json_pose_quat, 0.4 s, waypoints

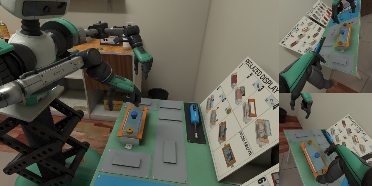R 458 -113 136, 1 0 -100, 85 52 1, 79, tips 15 0 124, 24 94 125, 7 94 125, -10 40 66, -21 40 59. L 483 186 122, 0 0 -100, -70 71 0, 43, tips 15 -7 125, 15 -86 126, 6 -44 74, -10 -40 66, -21 -39 60. Base. Camera 595 -656 513, -12 85 -51, 99 15 1
{"right": {"position": [0.458, -0.113, 0.136], "rotation": [0.004, 0.490, 0.872, 0.001], "gripper": 0.079, "thumb": [0.015, 0.000, 0.124], "index": [0.024, 0.094, 0.125], "middle": [0.007, 0.094, 0.125], "ring": [-0.010, 0.040, 0.066], "little": [-0.021, 0.040, 0.059]}, "left": {"position": [0.483, 0.186, 0.122], "rotation": [0.002, -0.381, 0.925, 0.000], "gripper": 0.043, "thumb": [0.015, -0.007, 0.125], "index": [0.015, -0.086, 0.126], "middle": [0.006, -0.044, 0.074], "ring": [-0.010, -0.040, 0.066], "little": [-0.021, -0.039, 0.060]}, "base": [0.000, 0.000, 0.000]}

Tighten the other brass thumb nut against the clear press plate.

{"right": {"position": [0.432, -0.208, 0.146], "rotation": [0.005, 0.511, 0.859, -0.004], "ring": [-0.010, 0.041, 0.065], "little": [-0.022, 0.040, 0.059]}, "left": {"position": [0.483, 0.186, 0.121], "rotation": [0.000, -0.377, 0.926, -0.005], "gripper": 0.042, "thumb": [0.015, -0.007, 0.124], "ring": [-0.010, -0.040, 0.065], "little": [-0.021, -0.039, 0.059]}}
